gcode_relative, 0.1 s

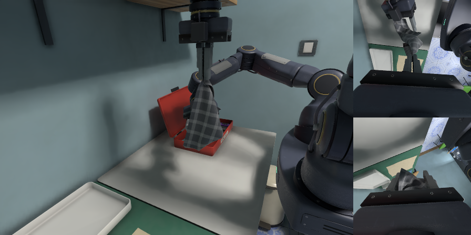R 394 124 179, -38 73 -57, -90 -15 41, 59. L 367 181 377, 0 -1 -100, -100 -3 0, 3. Base. Camera 190 631 451, 47 -81 -36, -87 -49 -4

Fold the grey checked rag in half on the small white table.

T2 G91 G1 X0.0 Y0.0 Z0.0 A0.0 B0.0 C0.0 S5.9
